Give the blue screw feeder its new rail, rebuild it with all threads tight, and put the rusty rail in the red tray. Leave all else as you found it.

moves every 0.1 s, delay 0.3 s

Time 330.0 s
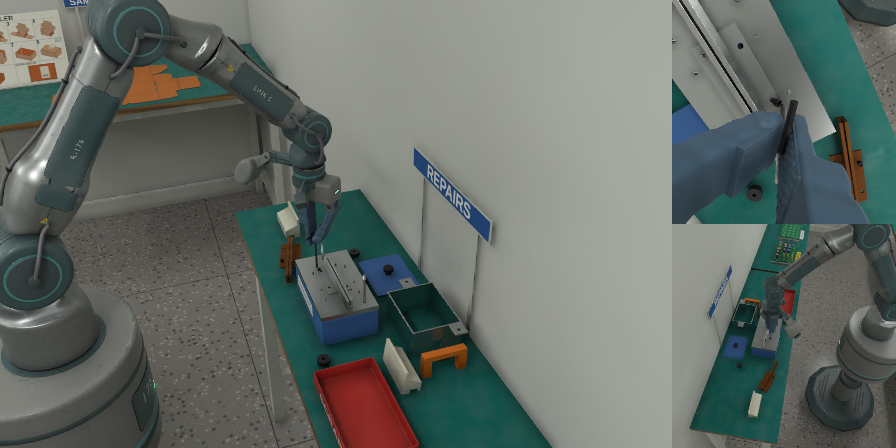C531 R481682534501600500411501546003e419557493

R501499498
R501498498
hold
R500497498
R501497498
hold
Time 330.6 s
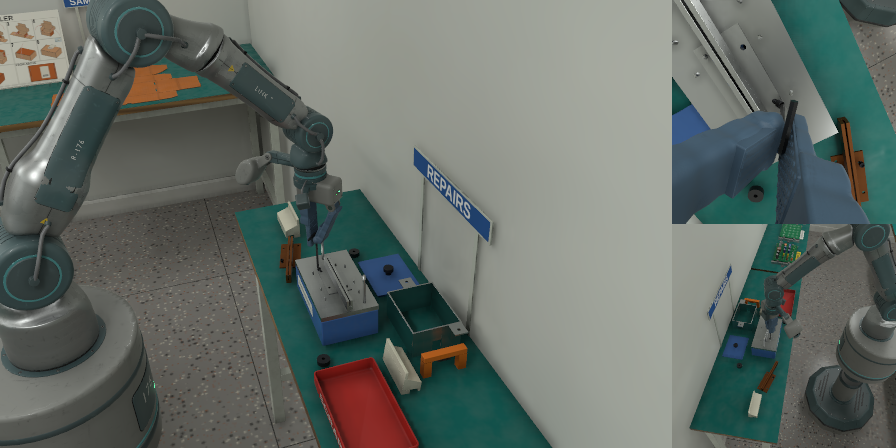C531 R482683534501600500411501546003e419557493

R501498498
hold
R501498498
R501498498
hold
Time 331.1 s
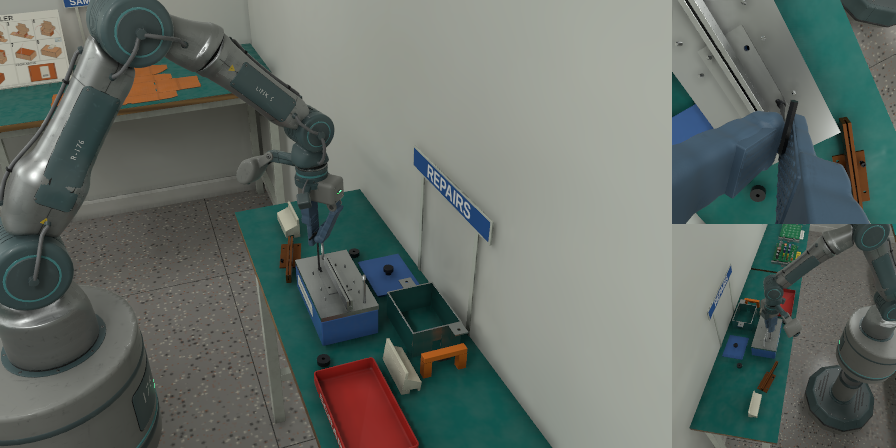C531 R482682533501600500411501546003e419557493

R500498498
R501499498
hold
hold
R500499499
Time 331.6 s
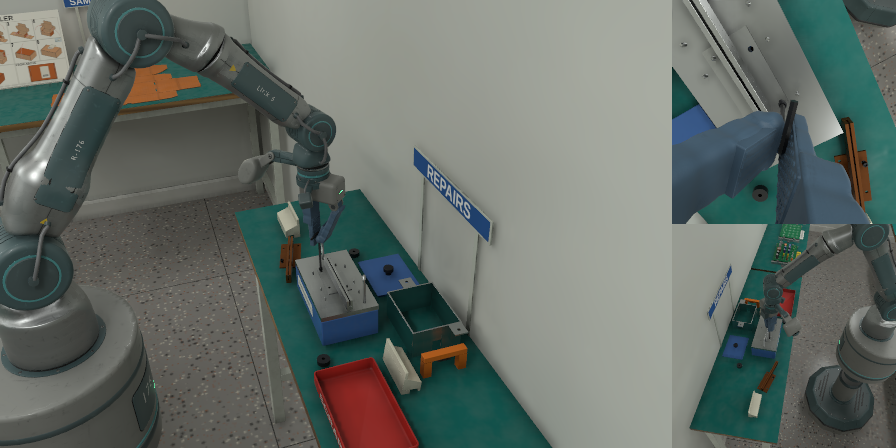C531 R483682533501600500411501546003e420557492

hold
hold
R499498498
R499497498
R499495499
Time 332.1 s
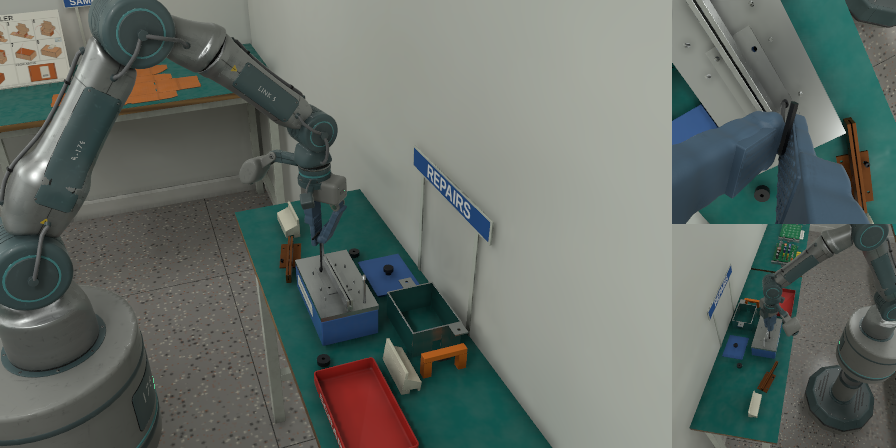C531 R484682533501600500411501546003e420558493

R499495499
hold
R499498499
hold
hold
R499484499500493500500
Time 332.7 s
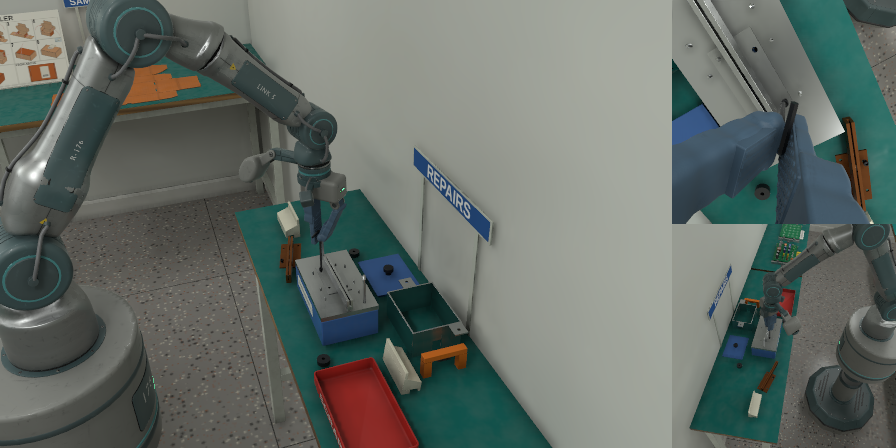C531 R484681533501600500411501546003e419557492

R499470499500484500500
R498474499500474500500
R499487499500467500500
R500495500500465500500
R499497499500464501500
R498498499500464500500
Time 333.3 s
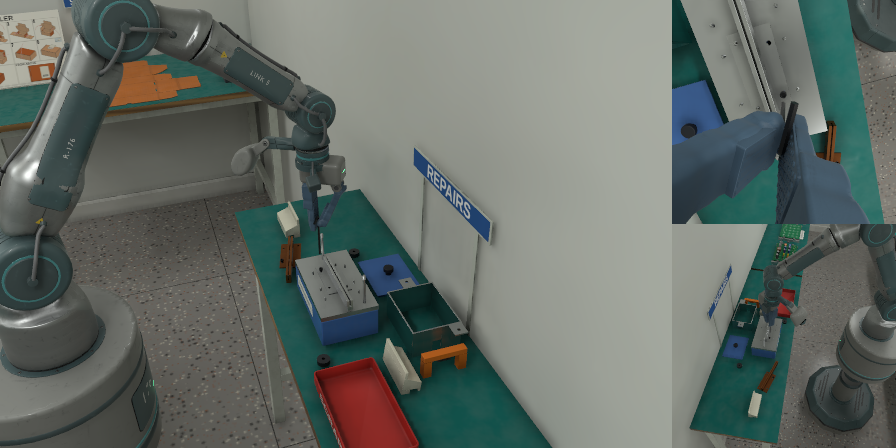C531 R483672533501600501401501510003e416554490

R498498499500464500500
R498498499500464500500
R499499499500464500500
R499501499500464499500
R499503499500465499500
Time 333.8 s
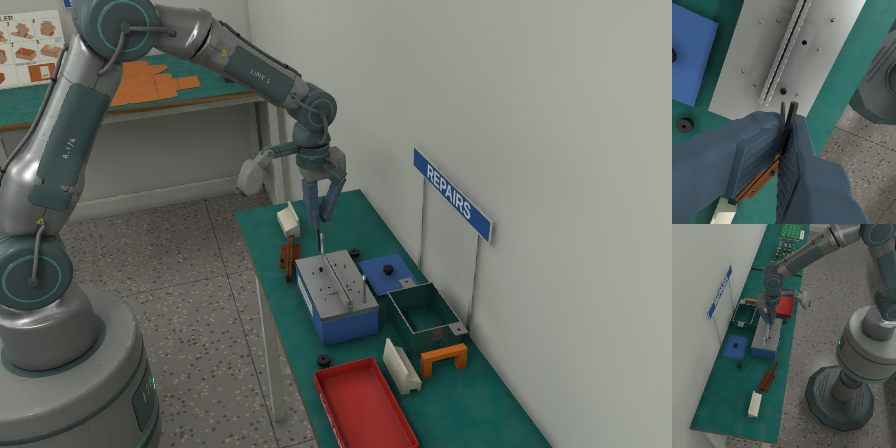C531 R483671533500600501417500445003e416554490

R498512499500470500500
R499519499500477500500
R500514499500488499500
R499504498500496499500
hold
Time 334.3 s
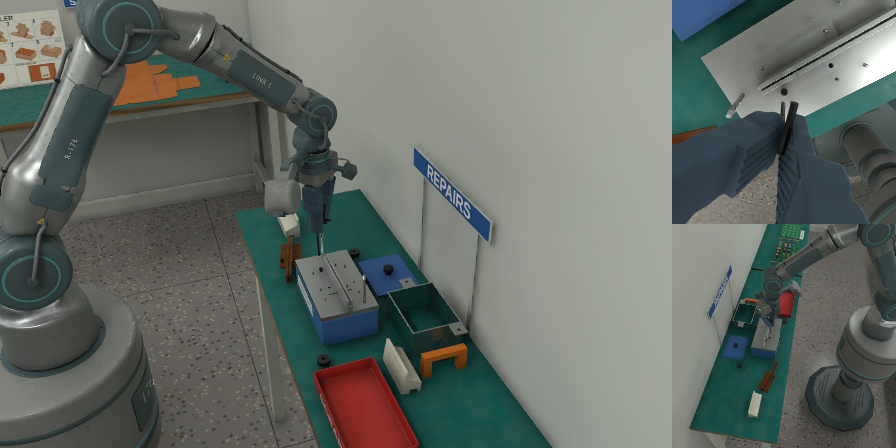C531 R483678533500600500464500407003e418556491

R499498499
R500499499500500501500
R501503498501500502500
R503507498502500503500
R502507498501500503500
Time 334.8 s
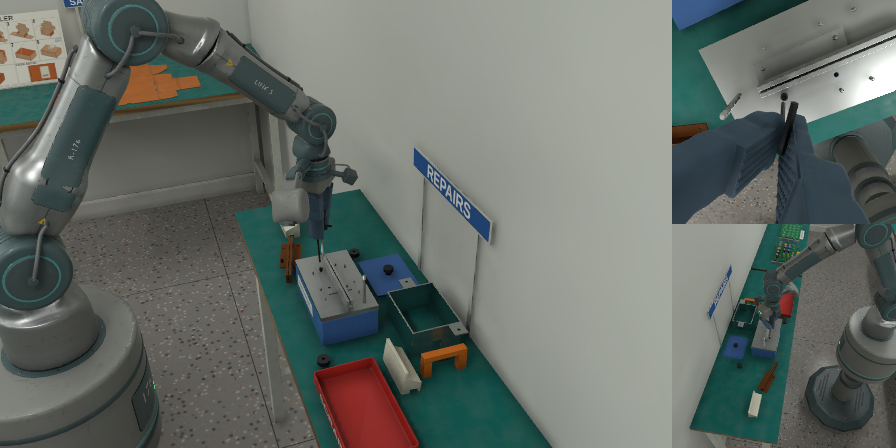C531 R483678533500600500465500406003e419556491

R500505499
hold
hold
R499499498
hold
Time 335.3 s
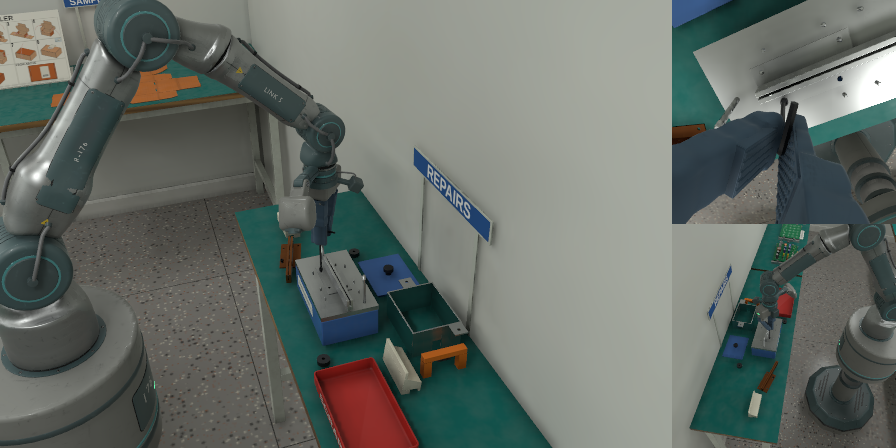C531 R484681533496600502466500406003e422558492

hold
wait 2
R499499499500500499500
R499500499
R499500499
R499500499
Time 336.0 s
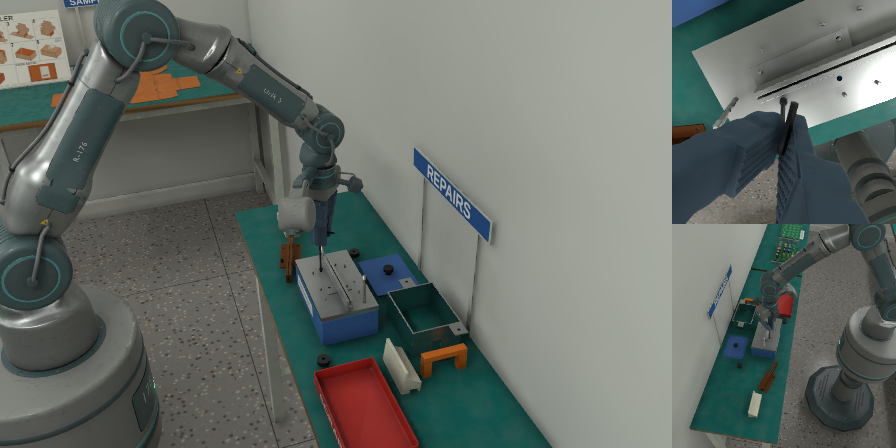C531 R484682532497600502465500406003e422558492

R499501499
hold
hold
R499499499500506500500
R499498499500516500500
R499498499500523500500
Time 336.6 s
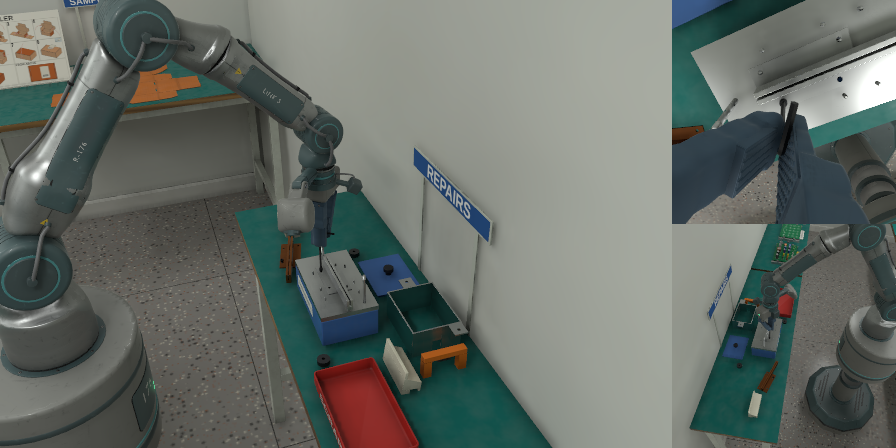C531 R484682532497600502464500407003e422558492

R499499499501525500500
R499499499501525500500
R499500499500524500500
R499499499500524500500
R499499499500525500500
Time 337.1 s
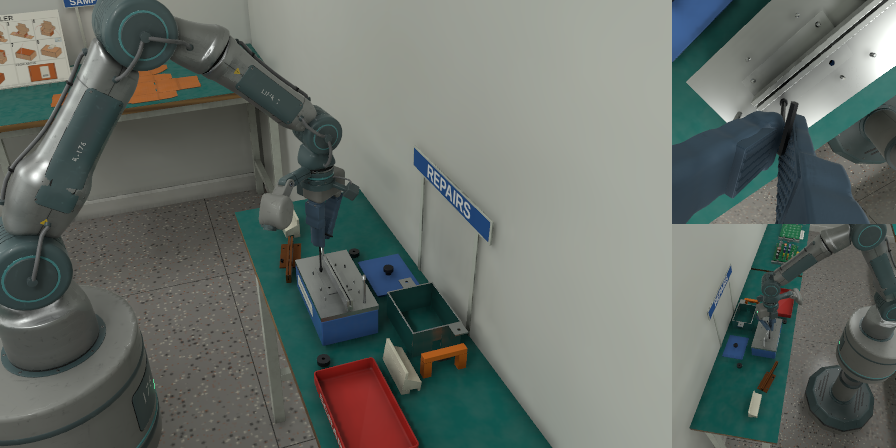C531 R484682532498600503431501427003e421558492

R499499499500525500500
R499499499500524500500
R498500499500524500500
R498499499501524500500
R499499499501516500500
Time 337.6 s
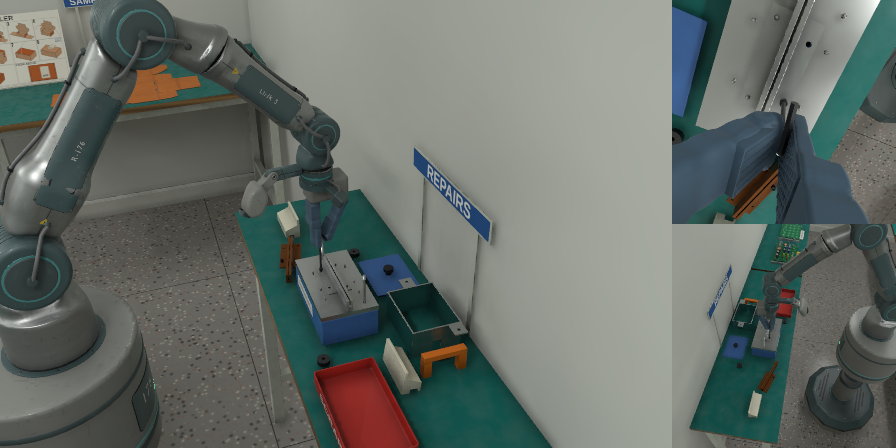C531 R484682532499600503406500466003e421558492

R499500499500501500500
R499500499500490500500
R499499499500487500500
R499499499500489500500
hold
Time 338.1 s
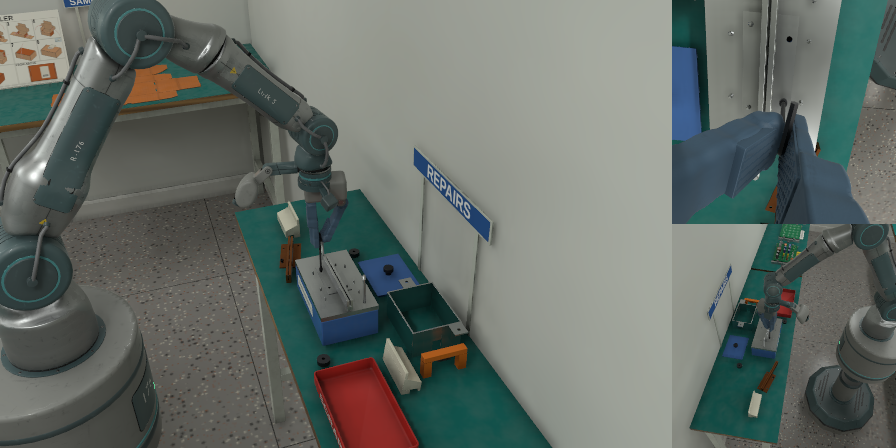C531 R483682532500600504402501482003e420557491

hold
hold
R499500499500523500500
R499501500500546500500
R498501500500555500500
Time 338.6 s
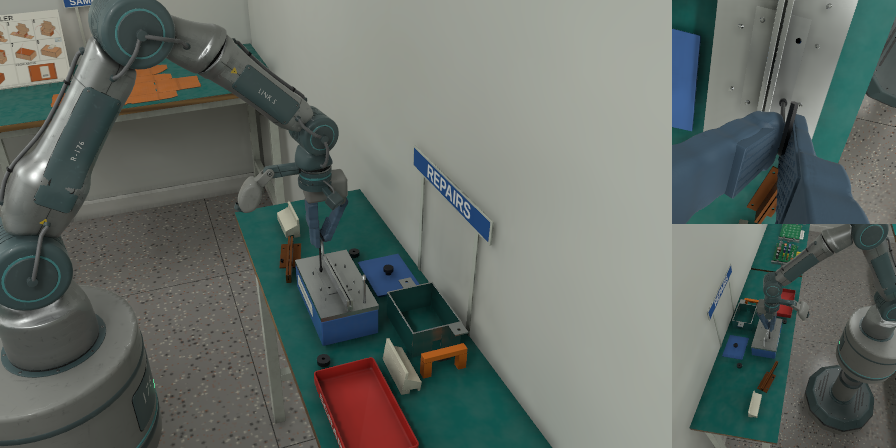C531 R483682532500600503404501473002e420557491

R498501500501556500500
R499502500501556500500
R499502500501555500500
R499502500500555500500
R499502500500556500500
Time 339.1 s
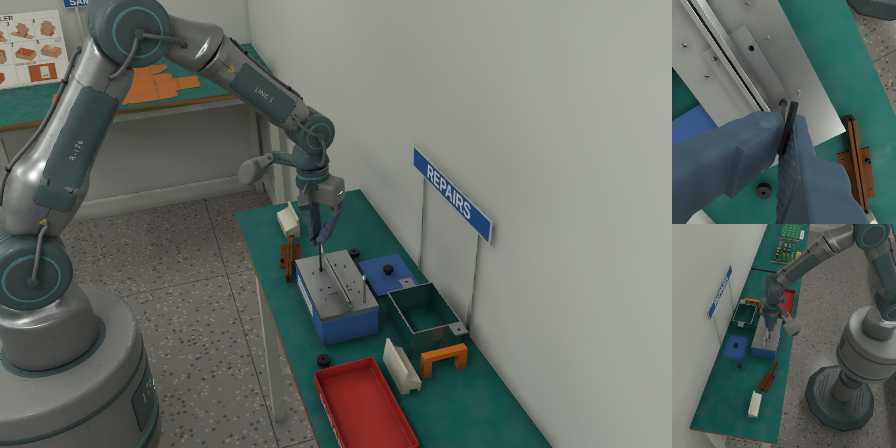C531 R483682533503600502424501565002e419557492

R499502500501556499500
R499502500501556499500
R499502500500556500500
R500502500500555500500
R499502499500555499500
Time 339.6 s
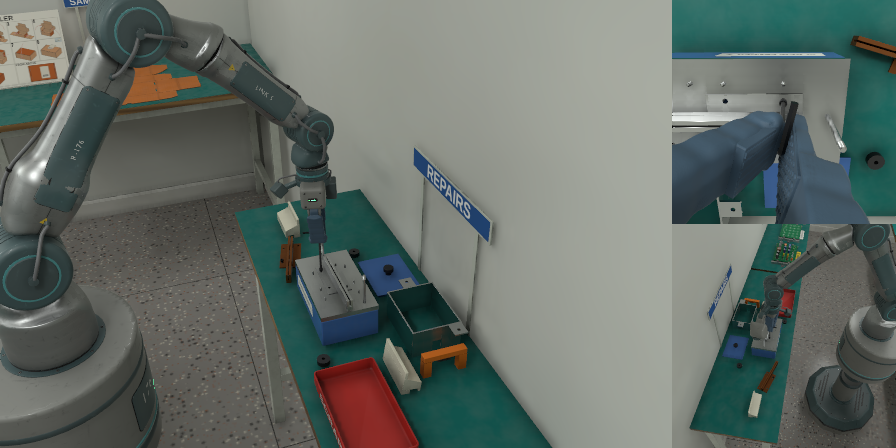C531 R483682533503600499518500598002e419557493

R499502499500556499500
R500502499500556500500
R500502499500556500500
R500502499500556500500
R499502499500555499500
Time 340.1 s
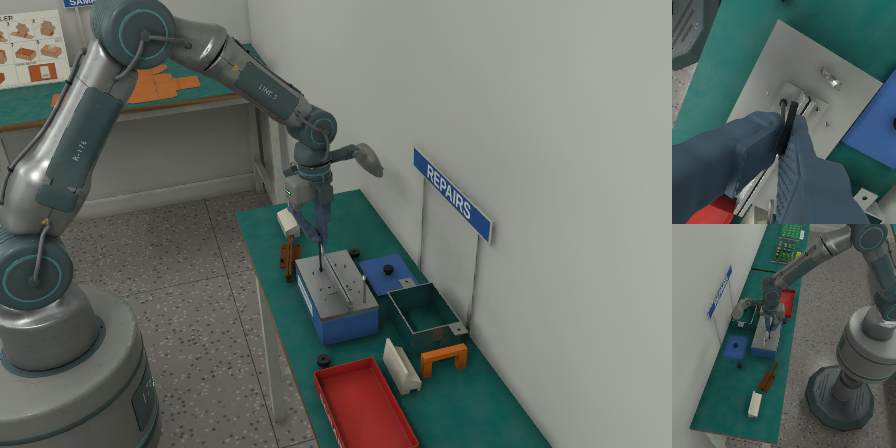C531 R484682533500600496597501523002e421559494

R499502499500555499500
R499502499500552500500
R499502499501533500500
R499502499501512500500
hold
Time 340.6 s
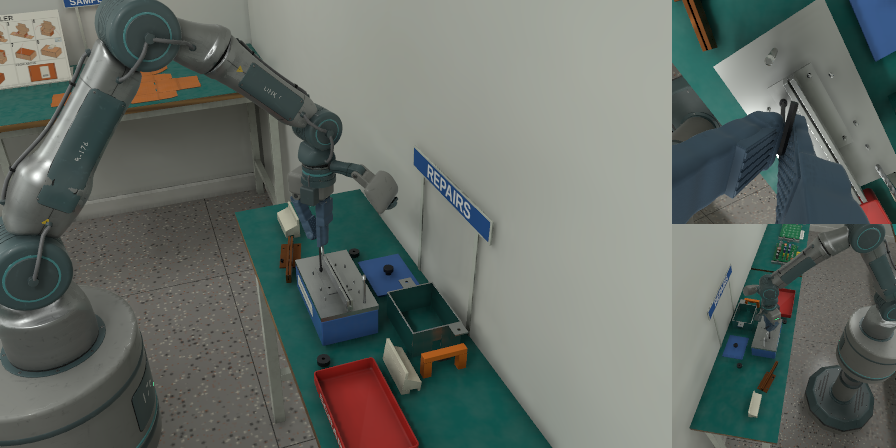C531 R484682533498600497577500436003e422559494

hold
R499499499500497500500
R499497499500493500500
R499496499500488500500
R499496499501481500500
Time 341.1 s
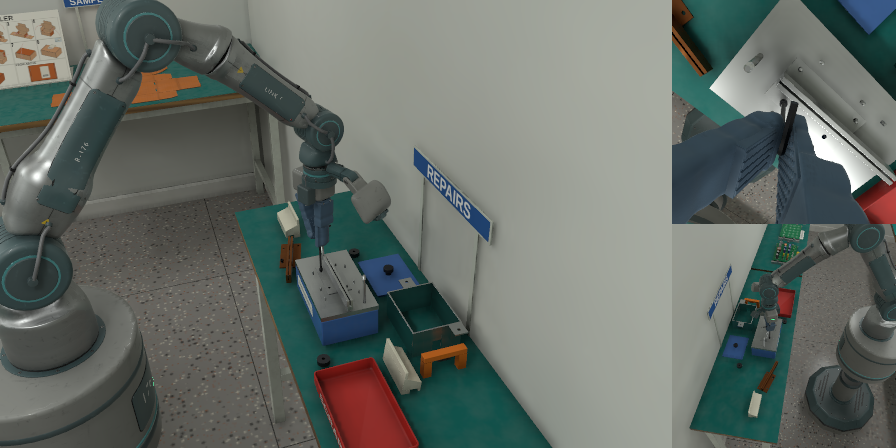C531 R484682533497600498571500430002e422559494

R499497500501465500500
R499498500500451500500
R498499500500445500500
R498499499501444500500
R498498498501443500500
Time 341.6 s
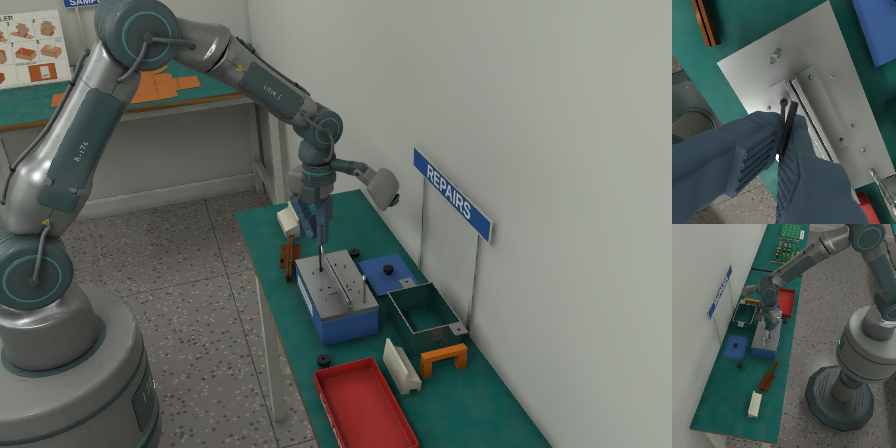C531 R484681533498600496597501476002e421559494

R498498498501443500500
R498499499501443500500
R499499499501444500500
R499498499501444500500
R498498498500443500500
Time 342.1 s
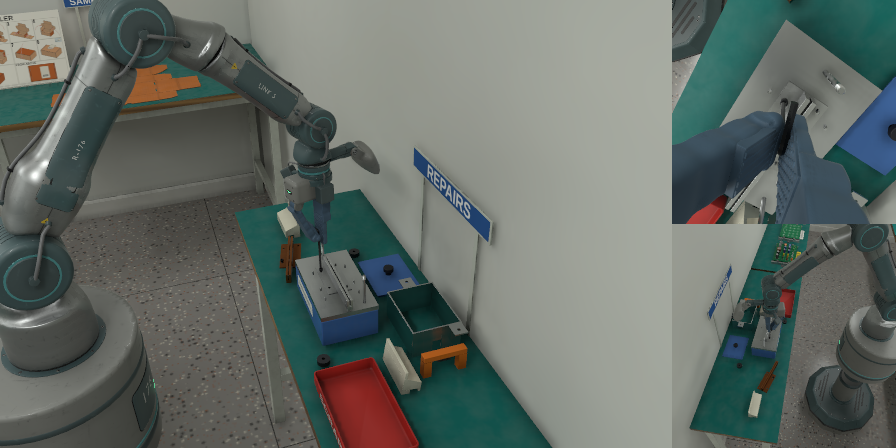C531 R483681533502600497566500575002e419557494

R499499498500443500500
R499499498500443501500
R499499498500443501500
R499498498500443500500
R500498498500443500500
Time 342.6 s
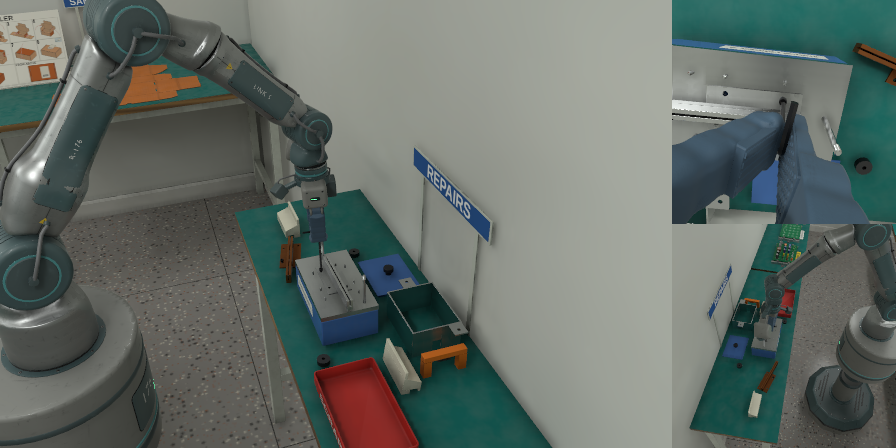C531 R483681533504600501465500594002e419556492

R500499498500443500500
R500499498500443500500
R500499498500443500500
R500499499500443500500
R500499499500443500500
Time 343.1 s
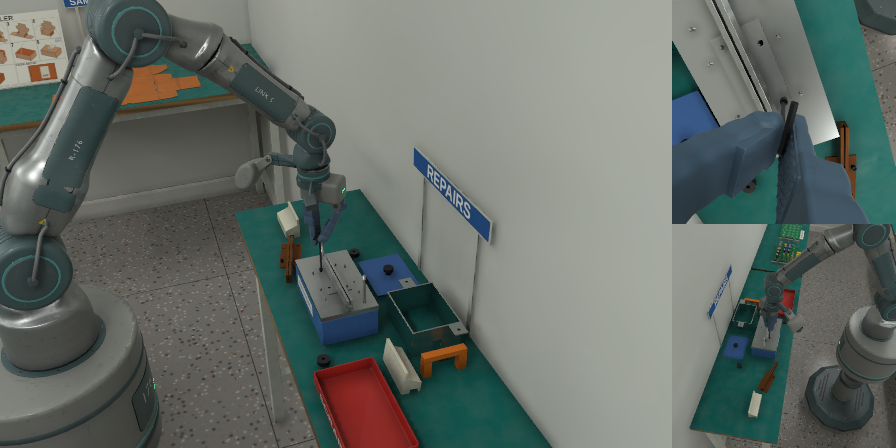C531 R483681533501600504401500513002e420557491

R500498499500443500500
R500498499500443499500
R500499499500444499500
R500499499500446499500
R500499499500456500500
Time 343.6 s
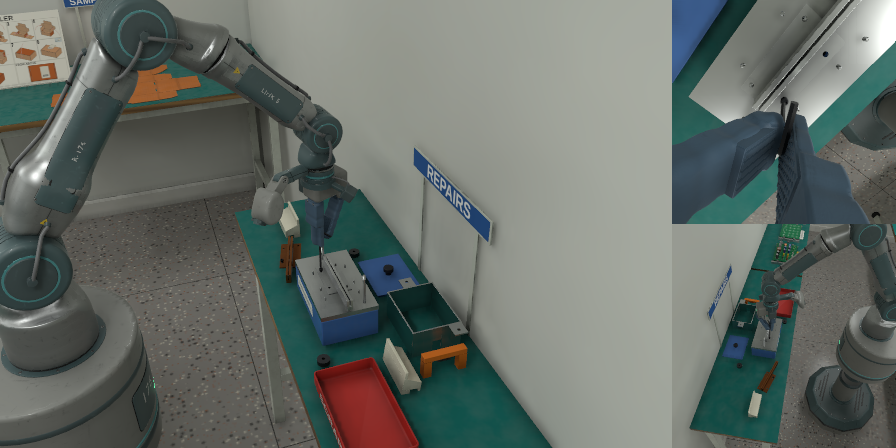C531 R484681533497600503443500418002e421558492

R499499499500469500500
R499499500500484499500
hold
R499498499501499500500
hold
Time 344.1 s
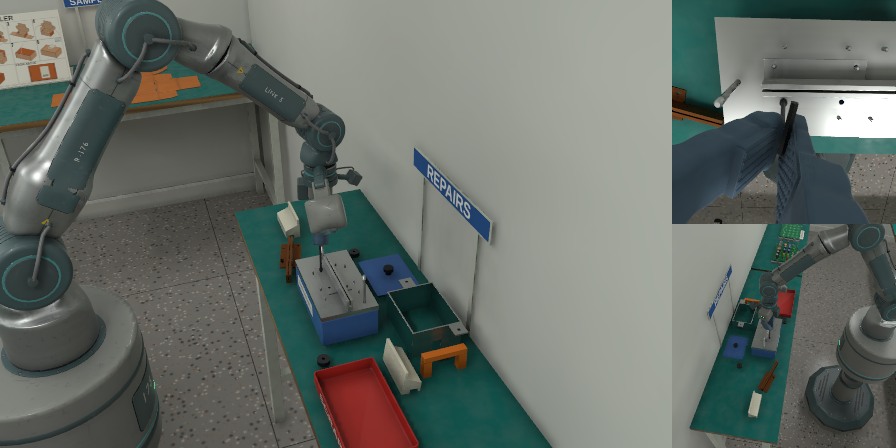C531 R484682533497600500510500400002e422559493

R499499498
hold
hold
hold
R499499499
hold
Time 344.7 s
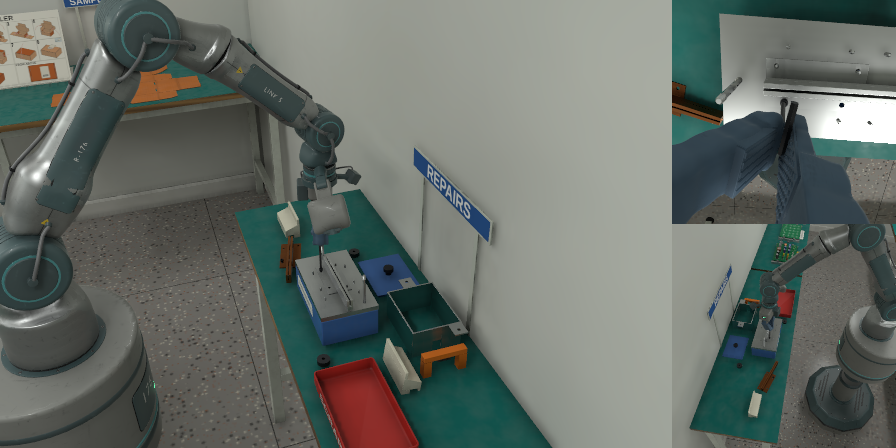C531 R484682533497600500510501401002e422559493

R498500498
hold
R499500499
R500500499
R500501499
R499501499500500500500
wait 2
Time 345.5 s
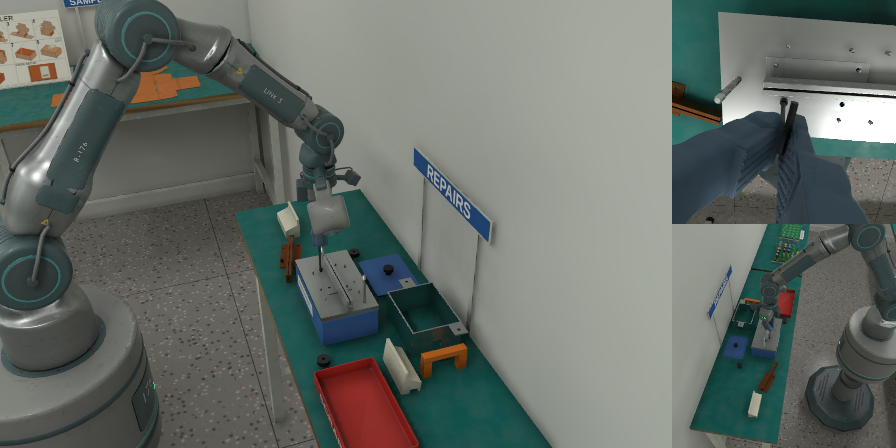C531 R484682532496600500510501401002e422559493

R499499499
R499498499500502500500
R499497499500514500500
R499497498500527500500
R499498498500533500500
R499499498500531500500
R499499499500519500500
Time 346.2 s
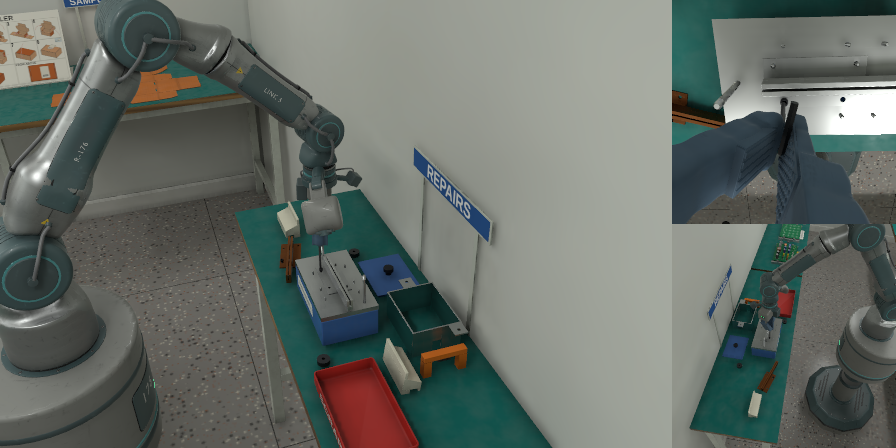C531 R484682532497600501489501401002e422558492

R499499499
R500499499500501500500
R500500499
R499501499
hold
